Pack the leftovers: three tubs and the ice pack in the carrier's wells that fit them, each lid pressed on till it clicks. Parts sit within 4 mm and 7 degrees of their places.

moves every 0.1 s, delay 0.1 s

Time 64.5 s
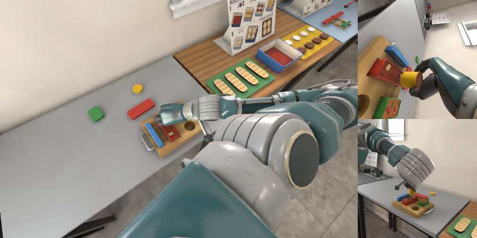C563 R488639323472578556407493463044t515516624i524576626m506574625r490542556l478541552e600576295

R523506500501501499500e512503461
R521505501e509514452
R521506500501501500500e505517450
R526511499e501516448
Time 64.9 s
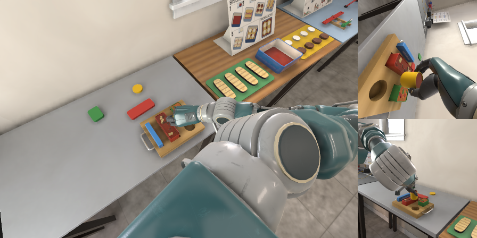C563 R499642323473577557407494464044t515516624i524576626m506574625r490542556l478541552e605576278

R531517499501501500500e498514447
R525518499e494515457
R513518499e491519472
R503513499e492516485
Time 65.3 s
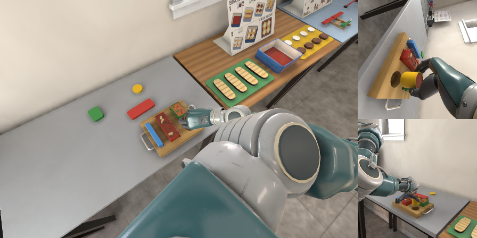C563 R511648324473576558407493465044t515516624i524576626m506574625r490542556l478541552e604583257

R500506500e497506495
Rt501527494m500488497r500501499l500501499
hold
hold
